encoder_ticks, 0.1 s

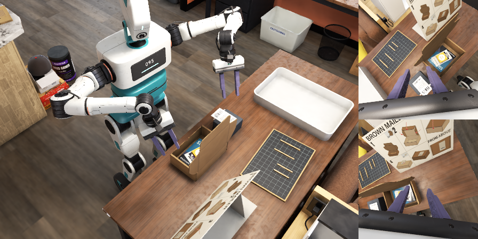R joints 127 49 -111 99 -70 74 73, 519 -206 307, 28 19 -94, -39 -88 -29, 53. L joints 117 48 -90 105 -80 86 26, 499 180 343, 36 -14 -92, -53 -85 -7, 51. Torso joints 395. Base. Camera 1129 -709 1408, -48 44 -76, 68 74 0
3488,2600,783,3179,1247,2894,2879,53,3383,2595,1020,3247,1133,3029,2348,51,395,0,0,2048

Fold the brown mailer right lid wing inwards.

3409,2607,787,3092,1333,2857,2929,53,3347,2550,1030,3169,1180,3047,2112,51,396,0,0,2048
